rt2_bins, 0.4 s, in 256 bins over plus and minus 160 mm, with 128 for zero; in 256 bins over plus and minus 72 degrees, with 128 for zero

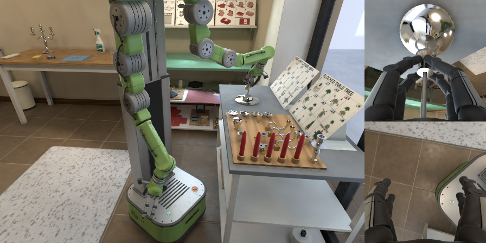R 170 -289 502, -20 -34 -92, -75 66 -8, 126, tips 18 -74 147, 18 74 147, -18 74 147, -18 -74 147. L 182 685 852, -37 14 -92, -28 -96 -3, 2, tips 21 5 145, 18 -13 147, -18 -12 150, -18 13 148. Base. Camera 781 -731 1379, -57 66 -49, 76 65 -1

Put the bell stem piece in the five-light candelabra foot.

0 128 128 128 128 128 128 0 128 128 128 128 128 128 128 128 128 128 128 128 128 128 95 128 128 128 255 128 128 128 128 128 128 128 127 128 128 128 128 128 128 128
